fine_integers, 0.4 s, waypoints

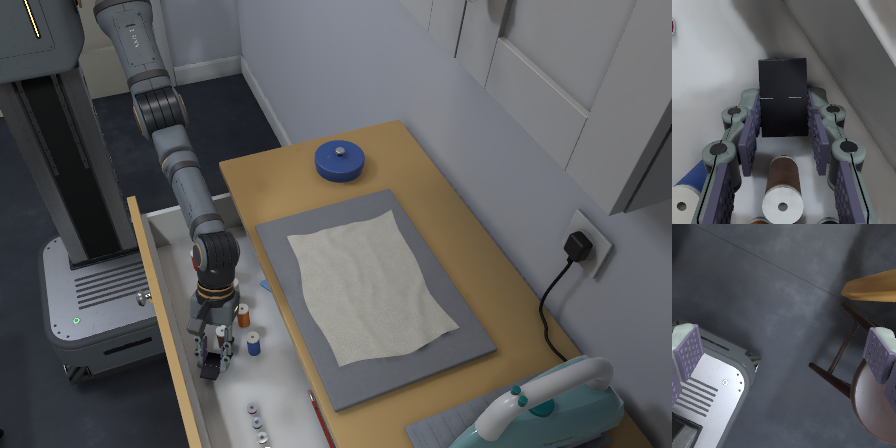R 488 -200 820, 32 19 -93, 42 -91 -4, 106. L 703 204 728, 33 -22 -92, -56 -83 0, 31. Camera 1310 167 1739, -62 28 -74, 38 92 3
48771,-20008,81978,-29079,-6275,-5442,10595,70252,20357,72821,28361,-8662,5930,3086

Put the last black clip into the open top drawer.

48775,-20017,81977,-29077,-6276,-5439,10597,70213,20427,71972,28381,-8641,5937,28
